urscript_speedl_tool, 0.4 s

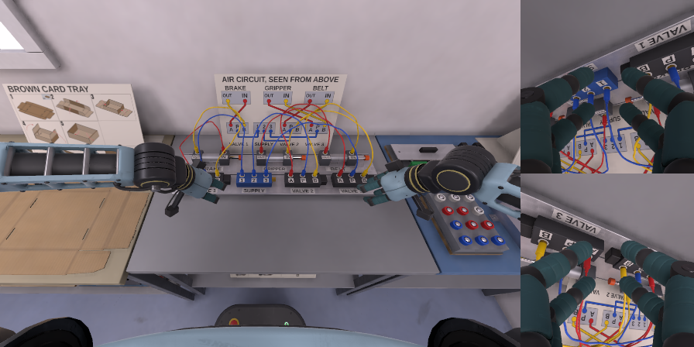R 302 479 303, -22 90 39, -86 1 -51, 23, tips 19 -20 131, 19 19 131, -19 19 131, -19 -19 131. L -135 479 309, 23 90 38, -85 0 52, 22, tips 19 20 131, 19 -19 131, -19 -19 131, -19 20 131. Base. Head 0 53. Camera 623, 0 80 60, 100 0 0

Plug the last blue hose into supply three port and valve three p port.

speedl(in_tool([0.039, 0.108, -0.006, -0.04, 0.02, -0.09]), a=5) # right
rq_move(203) # right
set_thumb([0.000, 0.000, 0.000]) # right
set_index([0.000, 0.000, 0.000]) # right
set_middle([0.000, 0.000, 0.000]) # right
set_ring([0.000, 0.000, 0.000]) # right
speedl(in_tool([0.178, 0.135, -0.070, 0.04, 0.01, 0.10]), a=5) # left
rq_move(203) # left
set_thumb([0.000, 0.000, 0.000]) # left
set_index([0.000, 0.000, 0.000]) # left
set_middle([0.000, 0.000, 0.000]) # left
set_ring([0.000, 0.000, 0.000]) # left
set_base([0.000, 0.000, 0.000])
set_head([0.00, 0.00])
